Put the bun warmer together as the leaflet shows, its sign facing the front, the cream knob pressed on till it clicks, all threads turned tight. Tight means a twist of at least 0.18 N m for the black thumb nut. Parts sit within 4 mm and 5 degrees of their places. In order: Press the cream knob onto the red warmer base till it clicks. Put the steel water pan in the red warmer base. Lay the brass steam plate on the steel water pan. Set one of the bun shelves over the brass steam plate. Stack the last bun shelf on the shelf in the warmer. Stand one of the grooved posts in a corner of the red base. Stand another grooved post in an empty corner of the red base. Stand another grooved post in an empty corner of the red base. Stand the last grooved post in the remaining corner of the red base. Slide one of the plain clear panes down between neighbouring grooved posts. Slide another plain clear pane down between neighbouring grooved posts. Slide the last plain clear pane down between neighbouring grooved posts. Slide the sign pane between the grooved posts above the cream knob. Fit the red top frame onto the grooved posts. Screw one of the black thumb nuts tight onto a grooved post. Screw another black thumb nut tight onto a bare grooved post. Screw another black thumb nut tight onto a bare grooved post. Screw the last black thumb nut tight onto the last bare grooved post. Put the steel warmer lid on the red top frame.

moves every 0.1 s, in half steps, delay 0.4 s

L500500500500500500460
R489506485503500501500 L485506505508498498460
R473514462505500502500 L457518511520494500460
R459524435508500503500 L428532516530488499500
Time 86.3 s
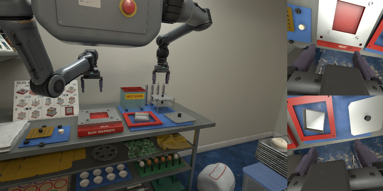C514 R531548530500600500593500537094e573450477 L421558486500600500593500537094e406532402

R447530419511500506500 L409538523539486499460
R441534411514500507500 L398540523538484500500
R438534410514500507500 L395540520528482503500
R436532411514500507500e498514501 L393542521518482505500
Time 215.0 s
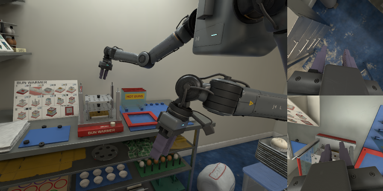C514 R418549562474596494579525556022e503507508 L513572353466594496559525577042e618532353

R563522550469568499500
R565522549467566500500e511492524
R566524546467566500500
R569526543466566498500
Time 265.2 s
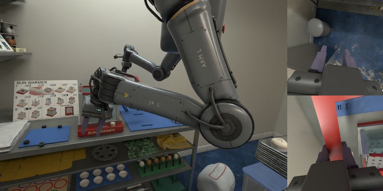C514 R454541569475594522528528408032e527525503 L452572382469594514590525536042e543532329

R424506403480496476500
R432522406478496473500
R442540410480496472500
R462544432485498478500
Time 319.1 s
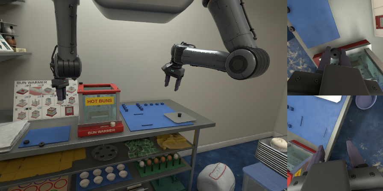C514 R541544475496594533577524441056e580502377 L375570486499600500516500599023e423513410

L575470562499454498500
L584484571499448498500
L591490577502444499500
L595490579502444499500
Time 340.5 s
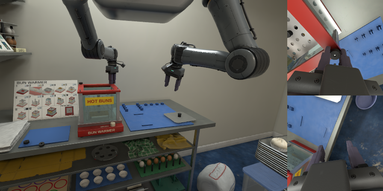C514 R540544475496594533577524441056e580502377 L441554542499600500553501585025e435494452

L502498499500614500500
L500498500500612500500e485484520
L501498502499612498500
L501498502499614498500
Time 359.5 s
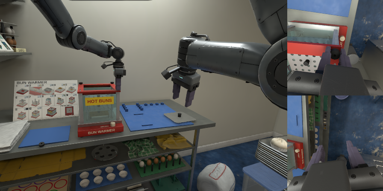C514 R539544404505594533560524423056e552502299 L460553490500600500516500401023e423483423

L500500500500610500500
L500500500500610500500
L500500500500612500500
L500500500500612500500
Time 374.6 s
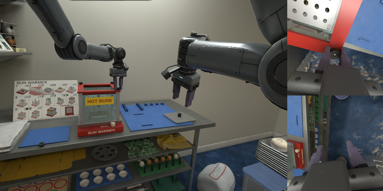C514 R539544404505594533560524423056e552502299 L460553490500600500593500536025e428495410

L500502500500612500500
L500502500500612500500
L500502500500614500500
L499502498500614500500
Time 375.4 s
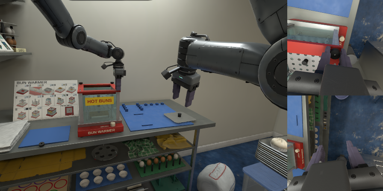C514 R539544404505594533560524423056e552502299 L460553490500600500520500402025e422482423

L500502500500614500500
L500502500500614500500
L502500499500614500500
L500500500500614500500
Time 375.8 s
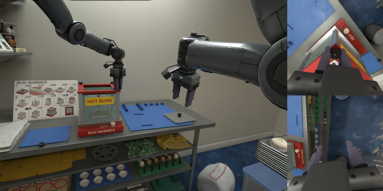C514 R539544404505594533560524423056e552502299 L460554490500600500438500422025e420477427

L500500500500614500504
L500500500500608500500
L499500498500570500500
L500500500500526500500
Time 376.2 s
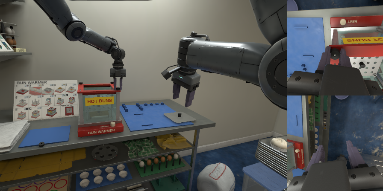C514 R539544404505594533560524423056e552502299 L460554490500600500400500497024e419473430

hold
L500500500500500500504
hold
hold
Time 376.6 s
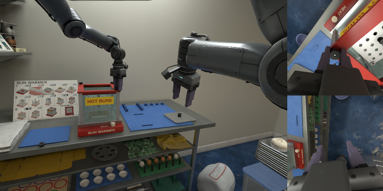C514 R539544404505594533560524423056e552502299 L460554490500600500422500563025e419470432

L502498499500550500500
L503498501500590500500
L503498501500564500500
L503498501500524500500
L502498499
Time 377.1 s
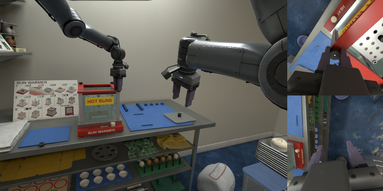C514 R539544404505594533560524423056e552502299 L460554490500600500427500568025e419470432

hold
L502498499500502500518
hold
hold
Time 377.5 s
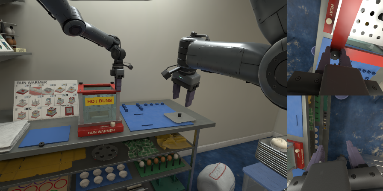C514 R539544404505594533560524423056e552502299 L460554490499600500458500591024e419468433

hold
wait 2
L498496501
L498476505
L498458510502494499500
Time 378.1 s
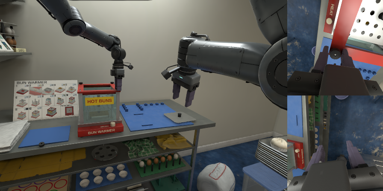C514 R539544404505594533560524423056e552502299 L460554490499600500458500591041e419468433

L495464518505470496500
L493482523510446493500
L494494529514434491500
L490496536514430491500
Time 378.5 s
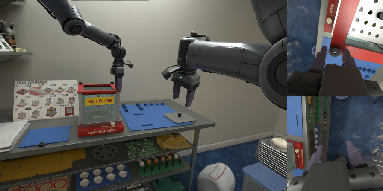C514 R539544404505594533560524423056e552502299 L460550491499600500458500591042e419467433

L490498536512428488500
L493498532510428484500e479528483
L490498527509430482500
L490498525509432481500
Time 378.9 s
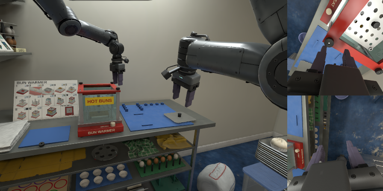C514 R539544404505594533560524423056e552502299 L459546497503600509425497566042e413468433

L488496526503430479500
L490498520498430477500
L490498516496432478500
L488500512496432478500
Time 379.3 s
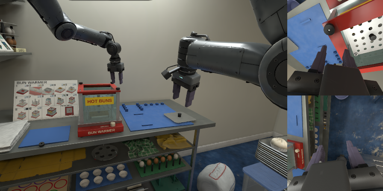C514 R539544404505594533560524423056e552502299 L457545503507598519402504517042e409473430

L488498512493432477500
L487498510492432473500
L487498506492432473500e498530477
L486498502491434476500
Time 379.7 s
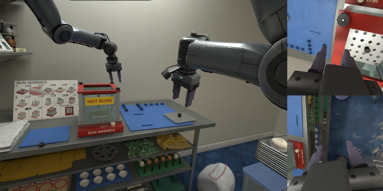C514 R539544404505594533560524423056e552502299 L454545508513596523409520465042e406477427

L487498501493434475500
L484498503494432474500
L481500498493432475500
L482498495491432476500
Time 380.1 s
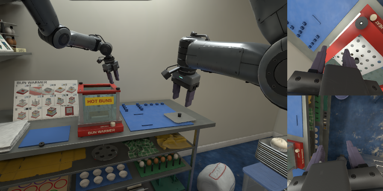C514 R539544404505594533560524423056e552502299 L451544509519595525444532423042e405482423

L484498494488434475500
L482498491489434476500
L479498488487432482500
L477500484482432486500e532526470
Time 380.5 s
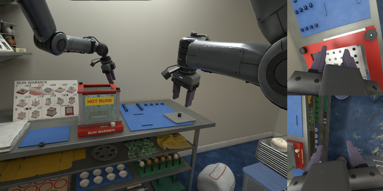C514 R539544404505594533560524423056e552502299 L447544509523592531497533406042e404489417

L479498483482432486500
L483500482482430486500
L479500479482430491500
L473498475483432497500
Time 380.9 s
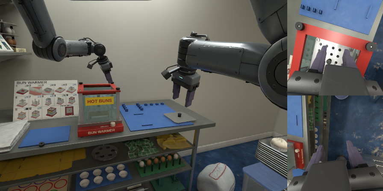C514 R539544404505594533559524423056e552502299 L443544507521592533549520415042e407496409

L473498471486436498500
L476498472488446497500
L485500483493468499500
hold
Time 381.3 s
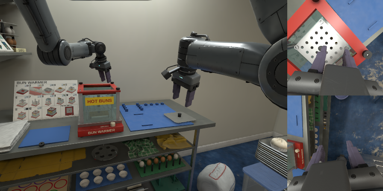C514 R539544404505594533560524423056e552502299 L438543502512595529587504451042e415501403

hold
L500500500500500500500
B500500501
B500498508
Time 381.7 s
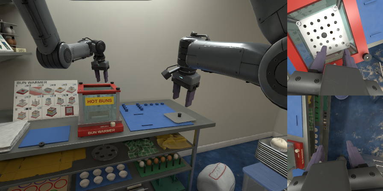C514 R539544404505594533560524423056e552502299 L434543498504597525598500482042e417503399

B501494520
B503491535
B504488548
B504485558
B505482565
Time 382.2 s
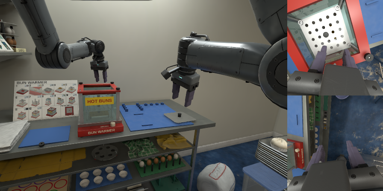C514 R539544405504594533561524424056e553502300 L432543497504597525599501484042e416503398

B506481570
B506481572
B505482569
L500500500 B505484564
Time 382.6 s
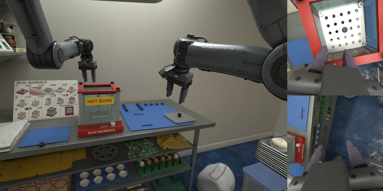C514 R533544416499594534572524435056e563502312 L414543490500597525600500499042e414503391

B504486557
B503488546
B502491533
B502495519
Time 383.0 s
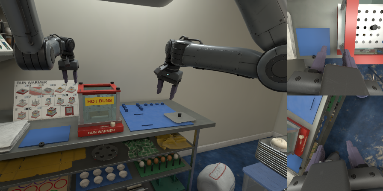C514 R524544429492594533584524452056e575502334 L391543475494597525598500521042e412503379

hold
hold
hold
hold
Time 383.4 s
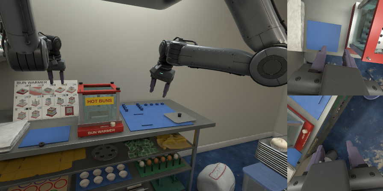C514 R517544435488594531590524463056e580502350 L379543464491597524594500533042e413503370

hold
L498524486
L495552469
L492578455
L490590450
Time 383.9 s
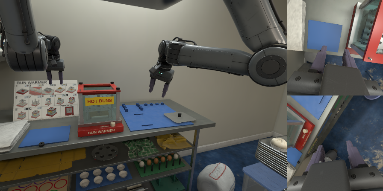C514 R516544435487594531590524463056e580502351 L379543464491597524594501534042e413503370

L490596445
L490598445
L488596446
L487596444
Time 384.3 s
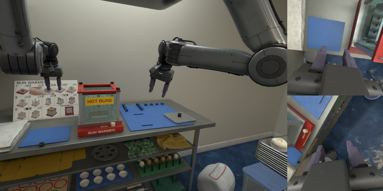C514 R516544435487594531590524463056e580502351 L377553458491597524594501534042e411506363

L490596445
L490596445
L491592447
L490586450
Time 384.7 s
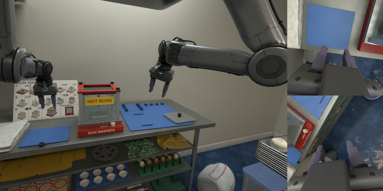C514 R516544435487594531590524463056e580502351 L375575446491597524594501534042e407509350

L491566462
L495542476
L498518490
hold
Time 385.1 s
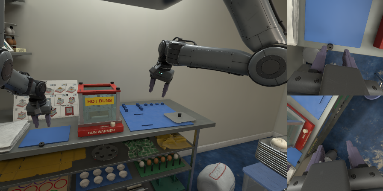C514 R516544435487594531590524463056e580502351 L373596434491597524594501534042e404509343

L500500500
hold
hold
hold
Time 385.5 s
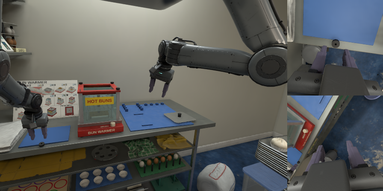C514 R516544435487594531590524463056e580502351 L371607428491597524594500534042e403509342

L502498499501500502500
L504496500
hold
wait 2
L502500499
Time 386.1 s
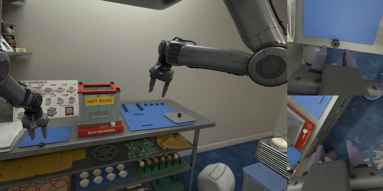C514 R516544436487594531590524463056e580502351 L372606428490597524594501534042e404509341

L500504500
L496530506
L493554514498500501500
L495556518
L495546513500500500460
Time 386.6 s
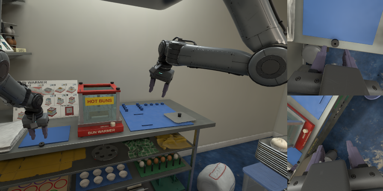C514 R516544436487594531590524463056e580502351 L372606428490597524594501534042e404509341

L496528506501500502460
L499510503501500502460
hold
hold
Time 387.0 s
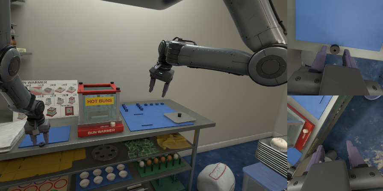C514 R517544436487594531590524463056e580502351 L371617431490597523594501534042e403507351

L500500500500500500474
hold
hold
hold
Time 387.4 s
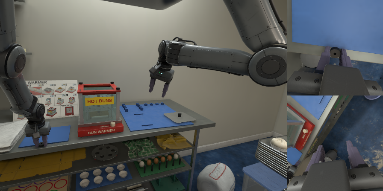C514 R516544435487594531590524463056e580502351 L371619431489597524594502534025e403506357

L501466506
L502428514
L506404528
L510392546
L512386554
L512386554
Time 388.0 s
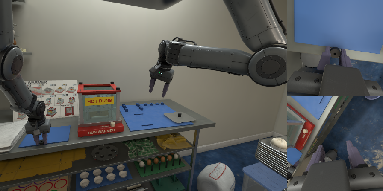C514 R517544436487594531590524463056e580502351 L371614432489596524594502534025e403507354

L514386553
L513386556
L512388554
L514388553
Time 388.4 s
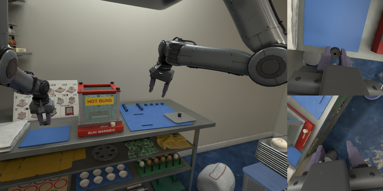C514 R516544436487594531590524463056e580502351 L373590442489596524594502534025e404509348

L514390553
L512396550
L509418538
L506446526
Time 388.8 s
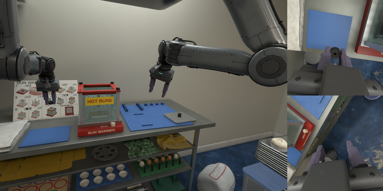C514 R516544435487594531590524463056e580502351 L376565454489596524594502534025e408508355

L503474512
hold
hold
L500502500
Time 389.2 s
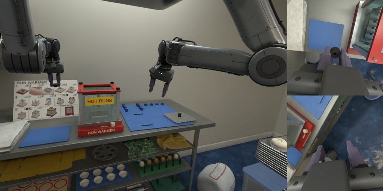C514 R516544436487594531590524463056e580502351 L378544463489596524594502534025e412505367

hold
B502497498
B505492495
B509485492
B513479489
